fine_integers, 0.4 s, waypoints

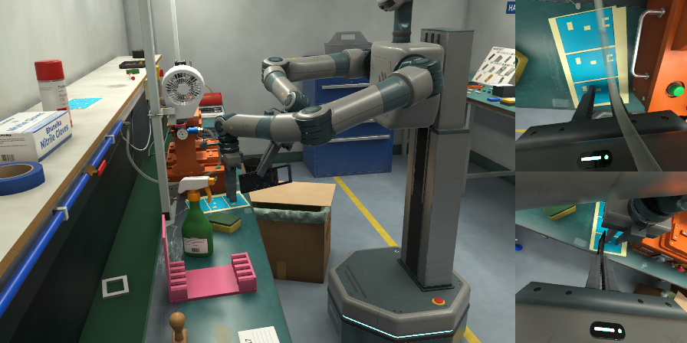R 601 179 108, 49 -2 -87, 20 -97 14, 5. L 703 149 13, 0 0 -100, 20 -98 0, 31. Base. Camera 780 1654 632, -11 -94 -33, -99 13 -3
60133,17911,10777,29385,3465,7726,489,70348,14913,1293,-31255,-3111,-50,3120,0,0,0

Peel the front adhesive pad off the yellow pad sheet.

60203,17906,10718,29378,3484,7699,11,70304,15004,567,-31218,-3147,43,3143,-8,-6,-3
